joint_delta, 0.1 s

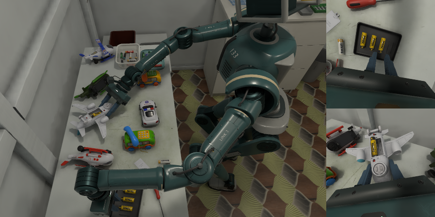R joints 79 -12 -99 43 -91 20 -8, 622 230 794, 47 70 -53, 86 -51 8, 46. L joints 72 67 -64 52 -103 105 171, 424 607 806, -21 -3 -98, -15 99 0, 22. Torso joints 259. Base. Camera 216 783 1614, 15 -60 -79, -97 -24 0

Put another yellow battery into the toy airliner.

R500501500501499499501491 L499501500502501499501500 B500500500
